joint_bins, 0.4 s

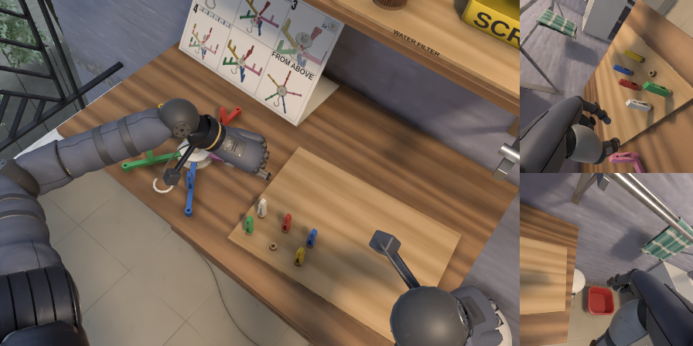R joints 94 13 -74 93 -122 98 -106, 561 29 282, 0 0 -100, 100 0 0, 96, tips 15 -12 123, 21 106 124, 4 106 125, -13 107 122, -28 104 102. L joints -20 64 27 108 81 -55 -55, 478 479 111, 37 25 -89, -66 75 -7, 6, tips 21 -37 125, 21 -79 126, 5 -36 72, -10 -40 66, -21 -39 60. Torso joints 684. Camera 226 -43 957, 26 49 -83, 91 -40 4

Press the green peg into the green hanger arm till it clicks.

128 128 128 128 128 128 128 255 128 128 128 128 128 128 128 128 128 128 128 128 128 128 128 106 108 140 166 130 118 114 15 128 128 128 128 128 127 128 128 128 128 128 128 128 128 128 128
